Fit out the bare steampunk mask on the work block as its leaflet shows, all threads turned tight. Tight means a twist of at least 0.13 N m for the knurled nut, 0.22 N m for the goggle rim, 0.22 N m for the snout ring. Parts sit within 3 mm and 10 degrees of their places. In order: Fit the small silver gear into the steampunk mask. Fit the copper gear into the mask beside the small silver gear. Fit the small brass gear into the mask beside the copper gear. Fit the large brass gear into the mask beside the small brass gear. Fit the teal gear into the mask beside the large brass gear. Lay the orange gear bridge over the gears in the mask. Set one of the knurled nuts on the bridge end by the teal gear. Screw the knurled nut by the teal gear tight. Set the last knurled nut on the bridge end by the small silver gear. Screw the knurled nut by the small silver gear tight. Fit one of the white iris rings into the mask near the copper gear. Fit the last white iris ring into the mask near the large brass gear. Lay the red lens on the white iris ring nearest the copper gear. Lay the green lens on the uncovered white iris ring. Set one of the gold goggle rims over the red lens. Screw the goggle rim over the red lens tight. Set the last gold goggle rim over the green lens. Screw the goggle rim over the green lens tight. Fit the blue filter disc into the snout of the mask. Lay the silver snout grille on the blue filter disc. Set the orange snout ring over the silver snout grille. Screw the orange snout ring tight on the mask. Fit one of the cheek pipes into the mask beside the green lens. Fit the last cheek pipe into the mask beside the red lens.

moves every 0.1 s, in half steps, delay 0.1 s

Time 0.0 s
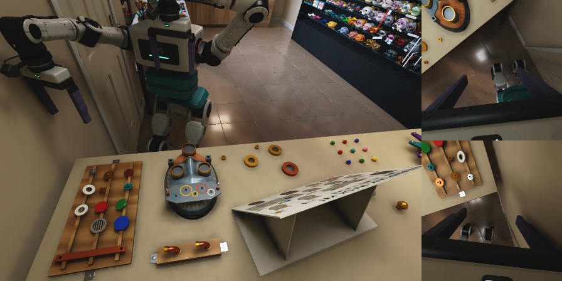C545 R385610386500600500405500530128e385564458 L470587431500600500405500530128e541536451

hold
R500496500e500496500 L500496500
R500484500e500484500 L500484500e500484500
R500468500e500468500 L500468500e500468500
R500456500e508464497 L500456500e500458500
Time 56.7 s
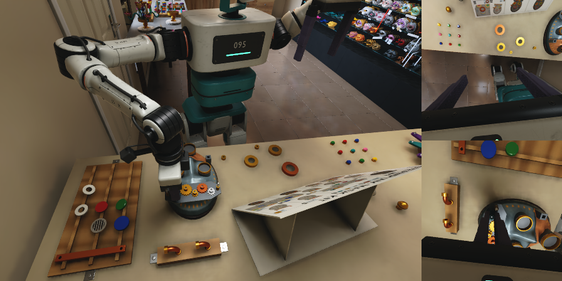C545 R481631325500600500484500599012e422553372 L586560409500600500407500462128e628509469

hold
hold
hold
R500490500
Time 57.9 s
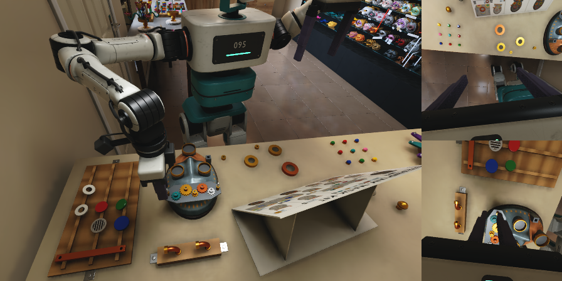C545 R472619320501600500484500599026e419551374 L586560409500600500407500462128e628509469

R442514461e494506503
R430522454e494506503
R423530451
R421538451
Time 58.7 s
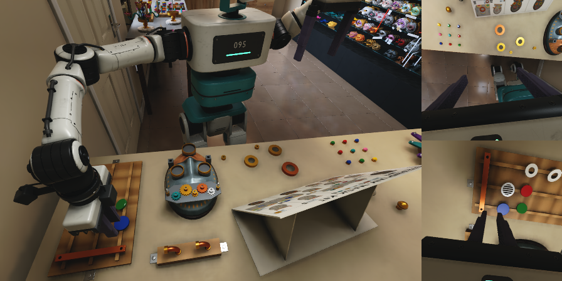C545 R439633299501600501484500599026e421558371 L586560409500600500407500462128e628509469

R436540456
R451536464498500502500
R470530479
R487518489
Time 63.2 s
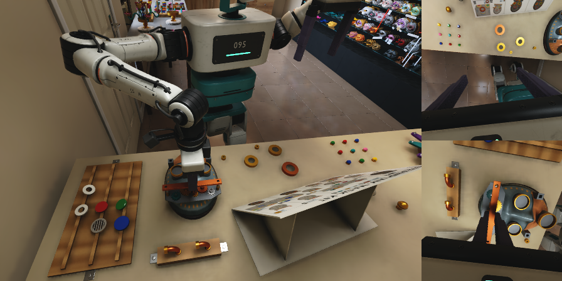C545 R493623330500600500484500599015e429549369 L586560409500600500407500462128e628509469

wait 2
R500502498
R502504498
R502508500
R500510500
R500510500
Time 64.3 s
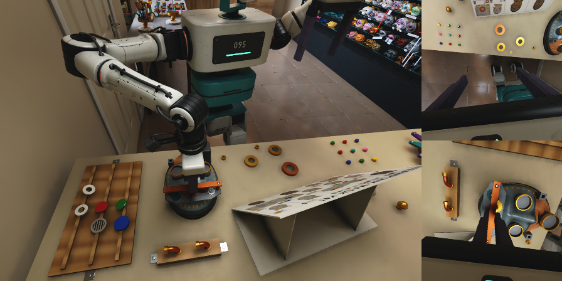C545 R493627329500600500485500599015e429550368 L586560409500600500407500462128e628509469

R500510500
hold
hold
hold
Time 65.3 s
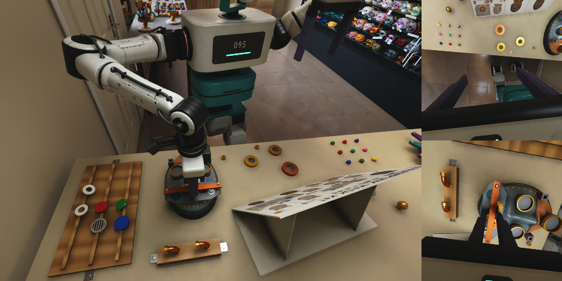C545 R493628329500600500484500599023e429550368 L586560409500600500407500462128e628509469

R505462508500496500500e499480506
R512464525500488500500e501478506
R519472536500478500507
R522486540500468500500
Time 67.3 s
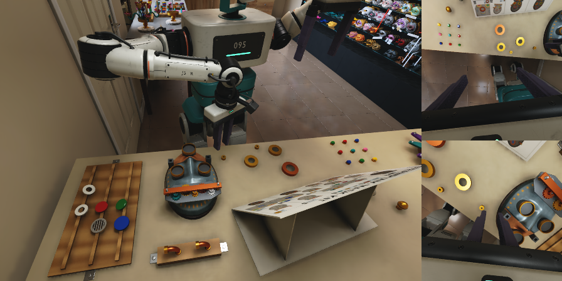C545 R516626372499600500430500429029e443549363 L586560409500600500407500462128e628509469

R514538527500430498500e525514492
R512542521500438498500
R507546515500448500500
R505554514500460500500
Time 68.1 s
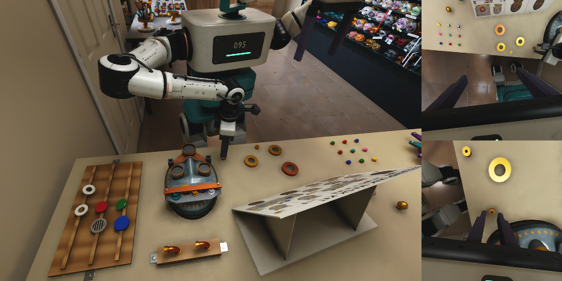C545 R519645379499600500489500401029e450559360 L586560409500600500407500462128e628509469

R500502500500500500500
hold
hold
R500512498
R502522498
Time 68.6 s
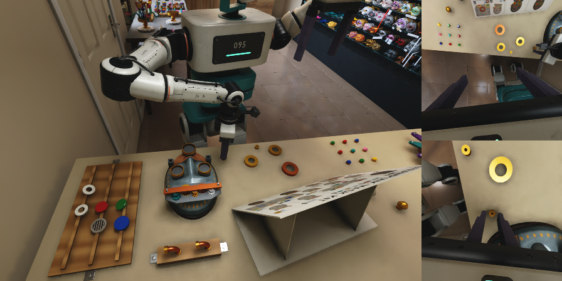C545 R519646379500600500490500401029e450559359 L586560409500600500407500462128e628509469

R502524498
R502520498
R500512500
hold
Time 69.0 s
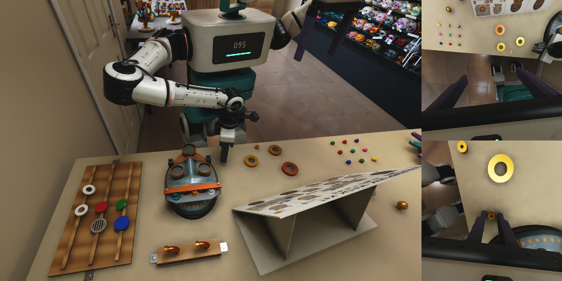C545 R520651379499600500490500401029e451562359 L586560409500600500407500462128e628509469

hold
R500500500500500500484
hold
hold
hold
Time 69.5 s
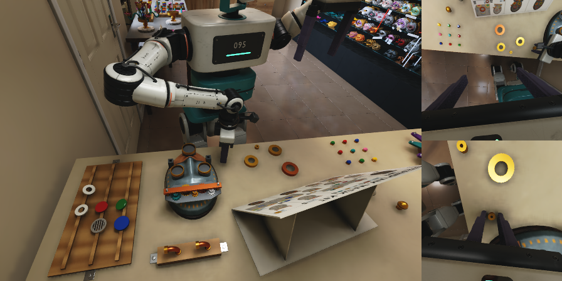C545 R520651379499600500489500401018e451562359 L586560409500600500407500462128e628509469

hold
hold
R500500500500500500493
R500500500500500500504
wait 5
R500480500
R500458498e492470503
R498438498500496500500
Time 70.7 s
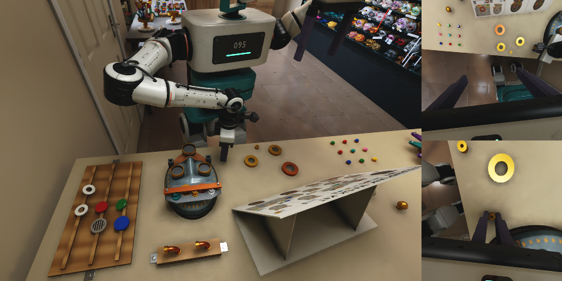C545 R520648379500600500489500401018e450559360 L586560409500600500407500462128e628509469

R498428496500492500500
R495436494500488500500
R493448493500482500500
R489452489500472500500
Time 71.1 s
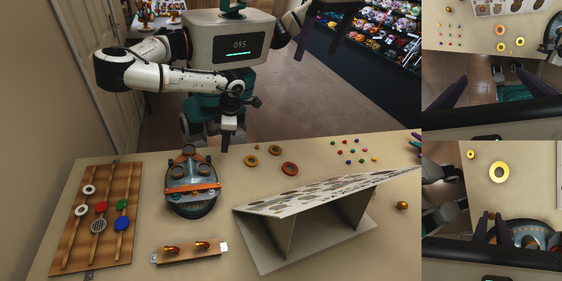C545 R519634378500600500497500400018e446552361 L586560409500600500407500462128e628509469

R486452483500462500500
R484460481500464502500
R484472481500468502500
R477478472500460500500e469496511
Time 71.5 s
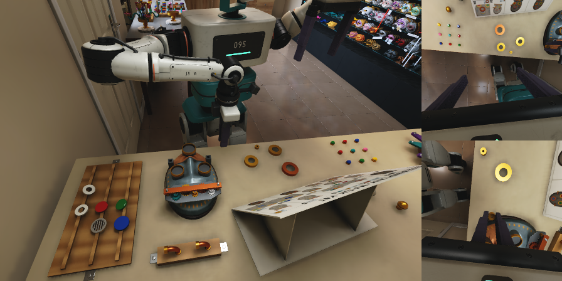C545 R516624374500600500523500403018e441550363 L586560409500600500407500462128e628509469

R464480459500446500500e457500516
R451484444500430500500e448506521
R441488431500418500500
R435490426500412500500
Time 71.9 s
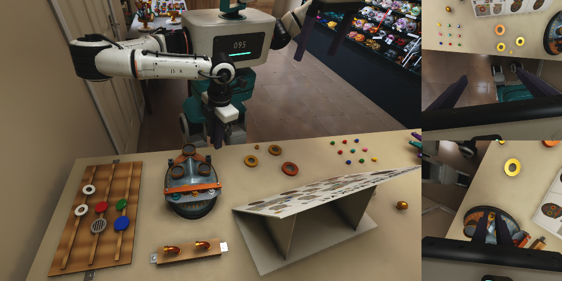C545 R507620364500600500564500423018e430551368 L586560409500600500407500462128e628509469

R433492424498408500500
R435494424498408500500
R435496426498410500500e470508519
R435498424498410500500e472504519
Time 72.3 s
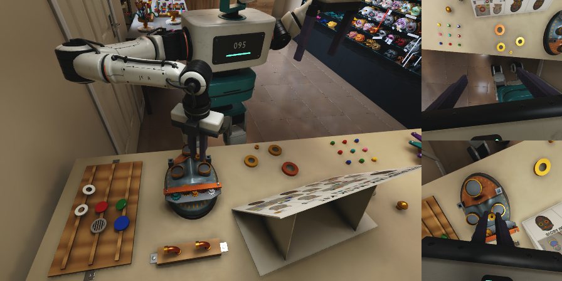C545 R492619347501600501598500482018e420555373 L586560409500600500407500462128e628509469

R435500424498414500500
R437506429498432500500
R446510439498454500500
R464518459498476502500
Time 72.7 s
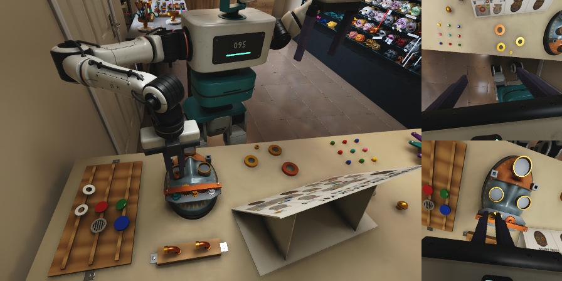C545 R478619331501600501593499537018e417557375 L586560409500600500407500462128e628509469

R482522478498490502500
R493516491
hold
hold
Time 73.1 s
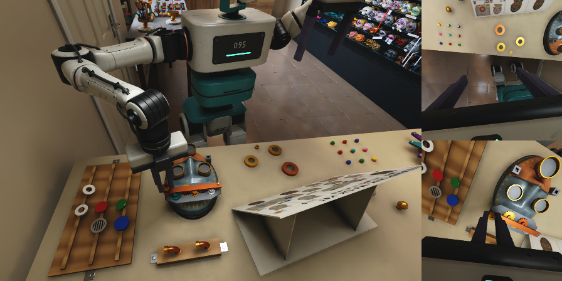C545 R474623326500600500590500544018e417559375 L586560409500600500407500462128e628509469

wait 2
R502502500
R504504500
R504506500
R502506500
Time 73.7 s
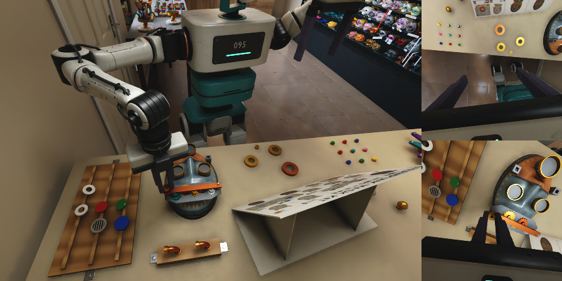C545 R475623326500600500590500544018e417559374 L586560409500600500407500462128e628509469

R500506500
R500506500
R500508500
hold
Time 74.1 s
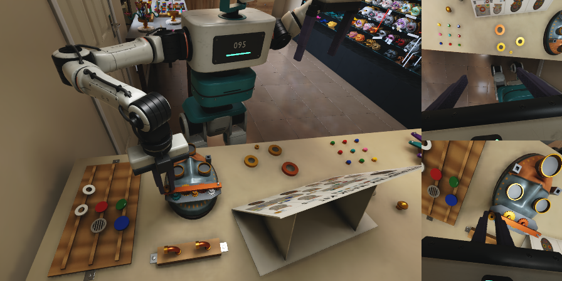C545 R475625326500600500590500544018e417559374 L586560409500600500407500462128e628509469

hold
R500502502500526500500
R500502502500554500500e498494502
R500502502500576498500
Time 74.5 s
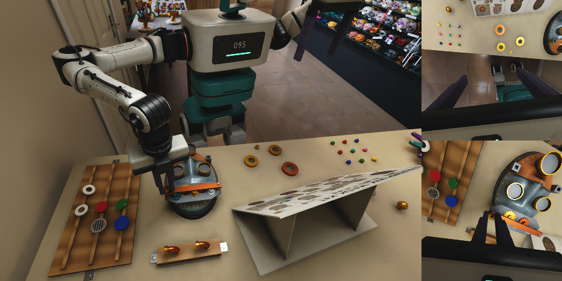C545 R474625326500600500595500531018e417559375 L586560409500600500407500462128e628509469

R502500500500592500500
R502500500500600500500
R502500500500602500500e498496502
R502500500500602500500
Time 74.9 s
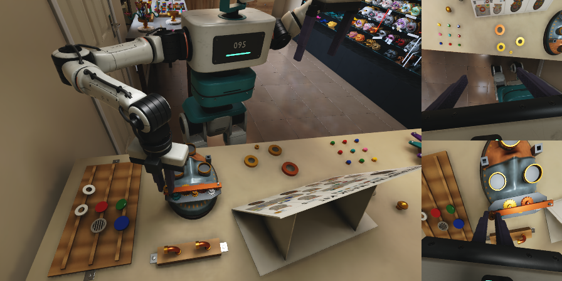C545 R474625326500600499592500462017e417558375 L586560409500600500407500462128e628509469

R502500500500602500500
R502500500500602498500e500498500
R502500500500598498500
R502500500500574500500
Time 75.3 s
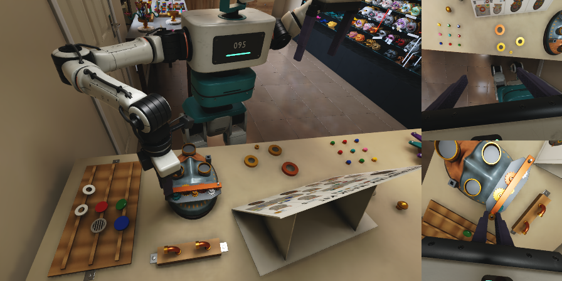C545 R474625326500600500539500408017e417558375 L586560409500600500407500462128e628509469

R502500500500548500500
R502500500500536500500
R502500500500534500500
R502500500500532500500e502492500
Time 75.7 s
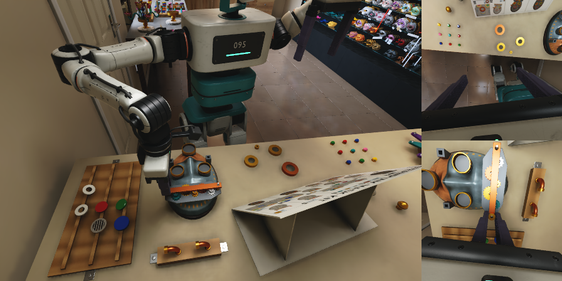C545 R474625326499600500501500400017e417558374 L586560409500600500407500462128e628509469

R502500500500538500500
R502500500500562500500
R502500500500588498500
R502500500500600498500
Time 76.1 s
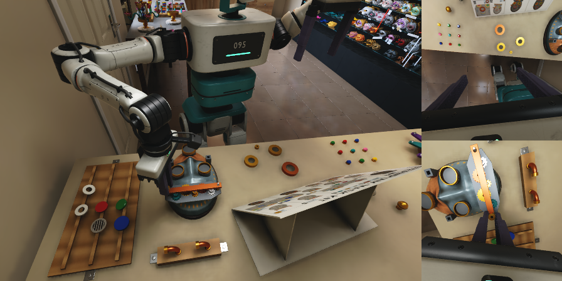C545 R474625326499600500461500408017e417558374 L586560409500600500407500462128e628509469

R502500500500602500500e498494502
R502500500500602500500
R502500500500602500500
R502500500500602500500
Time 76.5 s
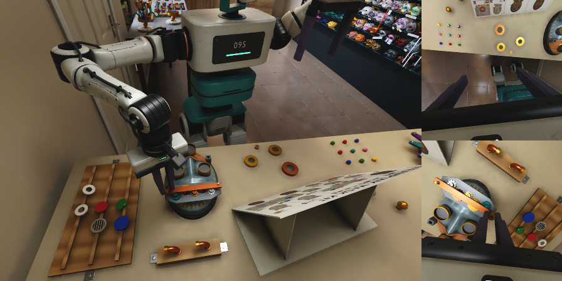C545 R474625326500600500407500462017e417557374 L586560409500600500407500462128e628509469

R502500500500602500500e502492500
R502500500500602500500
R502500500500602500500
R500500500500602500500
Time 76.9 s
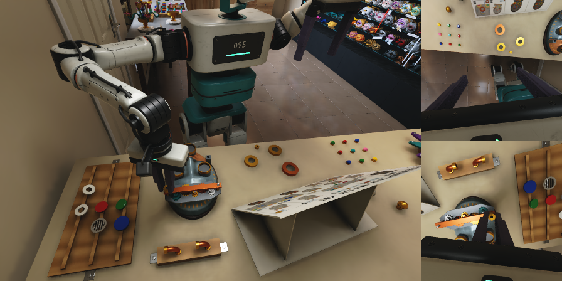C545 R474625326500600500408500539017e417556374 L586560409500600500407500462128e628509469

R500500500500602500500
R500500500500602500500e498494502
R502498500500602500500
R502498500500602500500
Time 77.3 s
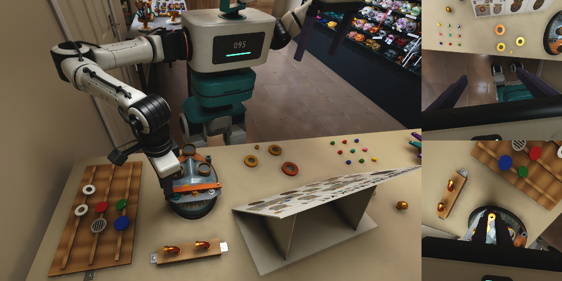C545 R474625326500600501462500593017e417556375 L586560409500600500407500462128e628509469

R500498500498598500510
R500498500498576500508
R500498500500550500500
R500498500500526500500e502492500
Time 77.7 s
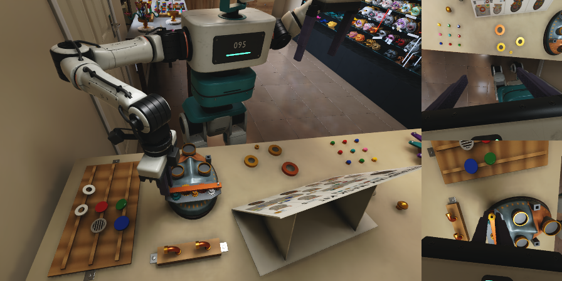C545 R474625326500600500526500597017e417556375 L586560409500600500407500462128e628509469

hold
hold
R500502500
hold
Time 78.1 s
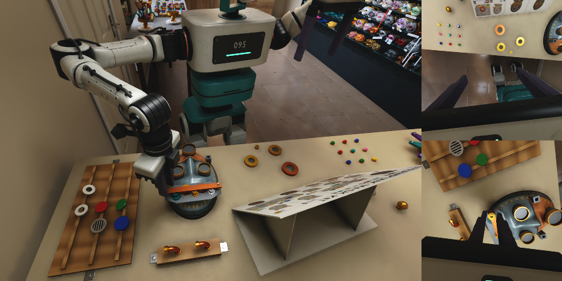C545 R475625326500600500533500595025e417555375 L586560409500600500407500462128e628509469

hold
hold
R500500500500476500500
R500500500500446500500
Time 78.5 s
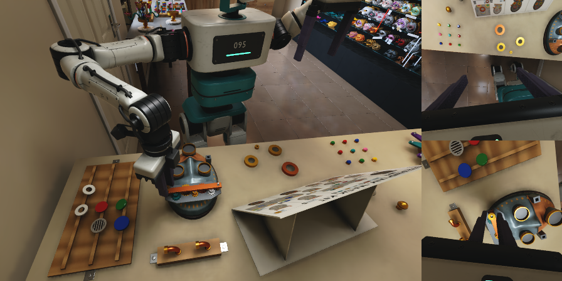C545 R475625326500600500525500597025e417556375 L586560409500600500407500462128e628509469

R500500500500422500500
R500500500500404500500
R500500500502396500500e500500500
R500500500502394500500
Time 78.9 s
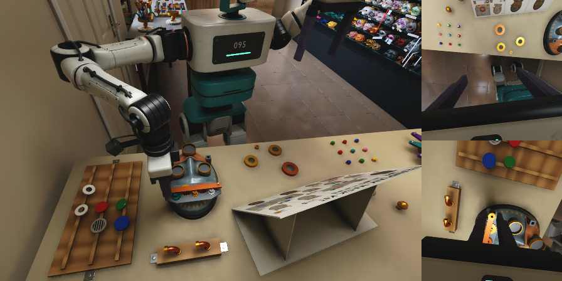C545 R475625326500600500458500591025e417556375 L586560409500600500407500462128e628509469

R500500500500394500500
R500500500500394500500e500502500
R500500500500394500500
R500500500500394500500
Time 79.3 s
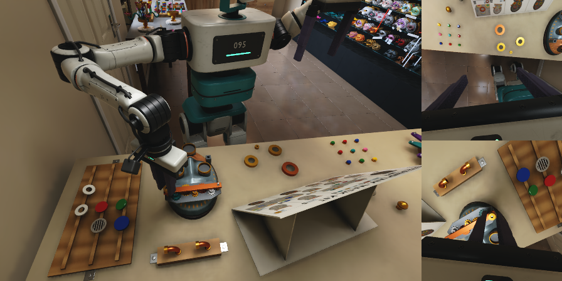C545 R475625326500600500405500531025e417557374 L586560409500600500407500462128e628509469

R498500500500394500500e500498500
R500500500500394500500
R500500500500394500500
R500502500500394500500
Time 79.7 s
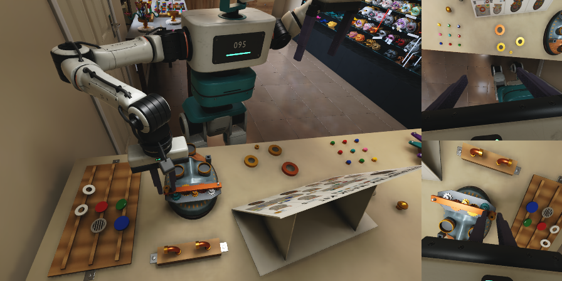C545 R475625326500600500412500452025e417558374 L586560409500600500407500462128e628509469

R500500500500394500500e500500500
R500500500500394500500
R500500500500394500500
R500500500500394500500e498498502
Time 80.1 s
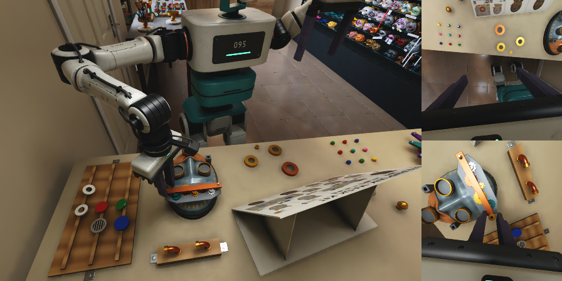C545 R474625326500600500475500403025e417558374 L586560409500600500407500462128e628509469

R500500500500394500500
R500498500500394500500
R500500500500394500500
R500500500500396500500e498496502
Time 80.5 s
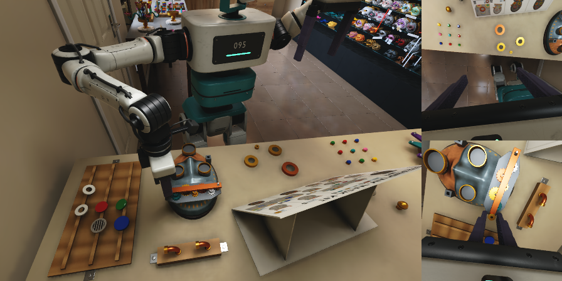C545 R474625326500600500553500415025e417559374 L586560409500600500407500462128e628509469

R500500500500394500500
R502500500500394498500
R500500500500394498500
R500500498500394500500e500498500
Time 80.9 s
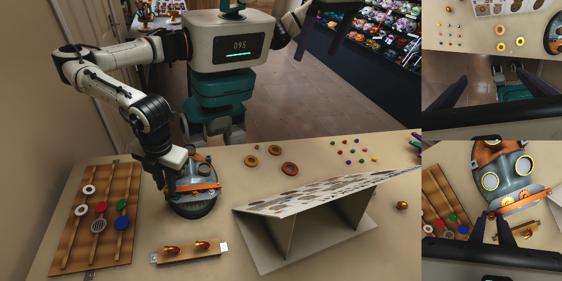C545 R475625326500600500598500481025e417559375 L586560409500600500407500462128e628509469

R500500500500394500500
R500500500500400500488
R500500500500422500500
R500500500500448500500
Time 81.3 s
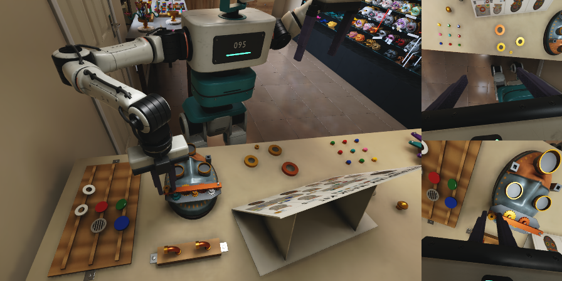C545 R474625326500600500586500550017e417559374 L586560409500600500407500462128e628509469

R500500500500474500500
hold
R500500500500500500495
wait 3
R500500500500526500500
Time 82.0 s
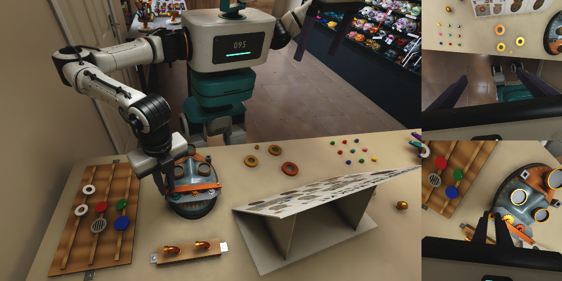C545 R474625326500600500580500560017e417559374 L586560409500600500407500462128e628509469

R500500500500554500500e498494502
R500500500500578500500
R500500500500596500500
R500500500500604500500
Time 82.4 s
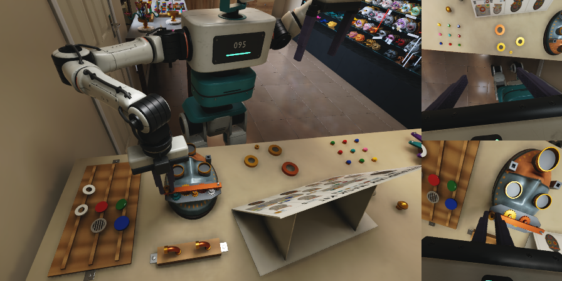C545 R474625326500600500598500518017e417559374 L586560409500600500407500462128e628509469

R502500500500606500500e498496502
R502500500500608500500
R502500500500606500500
R502500500500606500500e498494502
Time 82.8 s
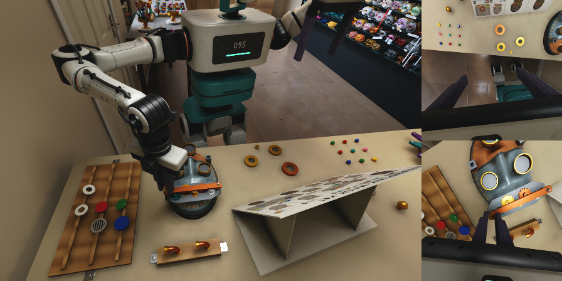C545 R474625326500600500580500440017e417559374 L586560409500600500407500462128e628509469

R502500500500606500500
R502500500500606500500
R502500500500606500500
R502500500500606500500e504494498
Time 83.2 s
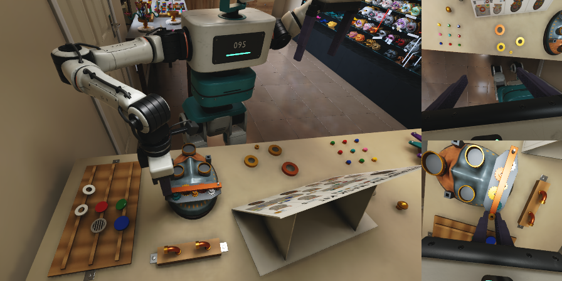C545 R474625326500600500511500401017e417558375 L586560409500600500407500462128e628509469

R502500500500606500500
R502500500500606500500
R502500500500606500500
R502500500500606500500e502492500
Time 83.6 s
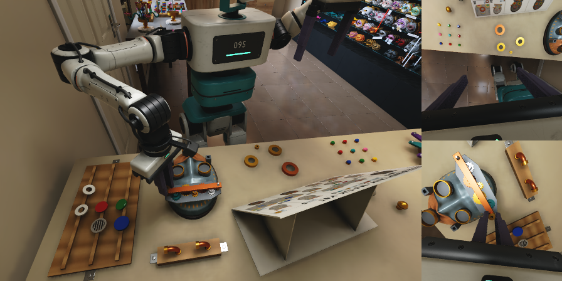C545 R474625326500600500435500424017e417558374 L586560409500600500407500462128e628509469

R502500500500606500500
R502500500500606500500
R502500500500606500500
R502500500500606500500
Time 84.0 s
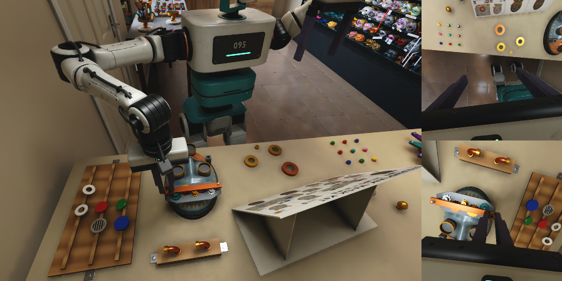C545 R474625327500600500400500495017e417557374 L586560409500600500407500462128e628509469

R502500500500606500500e498494502
R500500500500606500500
R500500500500606500500
R500500500500606500500
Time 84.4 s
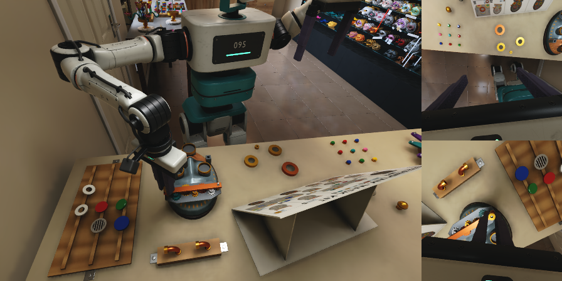C545 R475625326500600500428500569017e417557375 L586560409500600500407500462128e628509469

R500500500500606500500e498496502
R500500500500606500500
R500500500500602500510
R500500500500578500508
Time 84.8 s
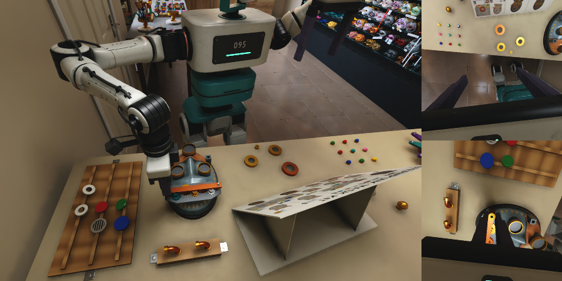C545 R475625326500600500501500600017e417556375 L586560409500600500407500462128e628509469

R500500500500550500500e502492500
R500500500500526500500
hold
hold
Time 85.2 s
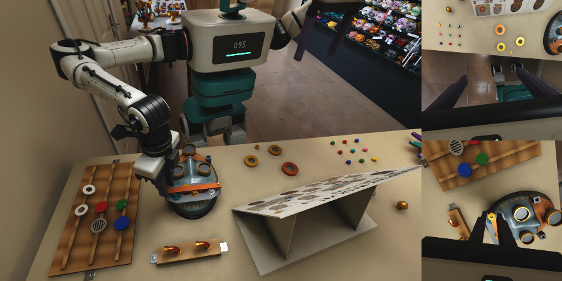C545 R475625326501600500534500594025e417555375 L586560409500600500407500462128e628509469

hold
hold
R500500500500474500500
R500500500500446500500
R500500500500422500500
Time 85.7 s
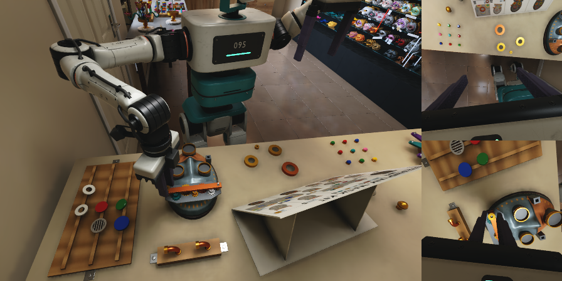C545 R475625326501600500520500598025e417556375 L586560409500600500407500462128e628509469

R500502500500404500500
R500502500500396500500e500500500
R500500500500394500500
R502498500500394500500
